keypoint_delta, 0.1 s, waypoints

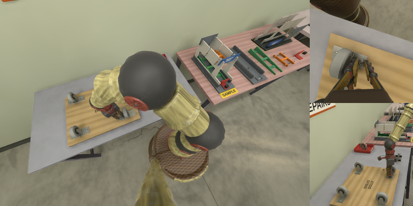R -261 742 239, 7 100 4, -72 7 -69, 20. Camera 800, 0 91 43, 100 0 0

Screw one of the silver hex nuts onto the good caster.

R499506499486501487516498515
